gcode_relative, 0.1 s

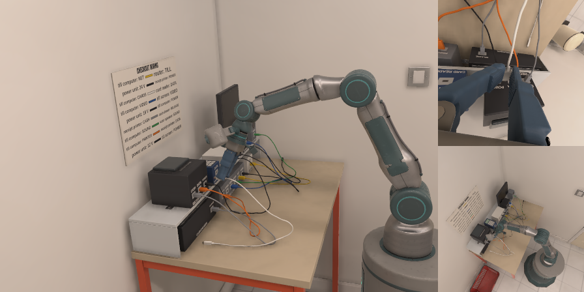R 644 150 1028, 31 34 -89, -11 94 32, 13. Base. Camera -30 1352 1594, 46 -83 -31, -88 -46 -8

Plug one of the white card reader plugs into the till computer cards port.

G91 G1 X3.0 Y-26.2 Z0.2 A0.2 B0.0 C0.1 S0.2
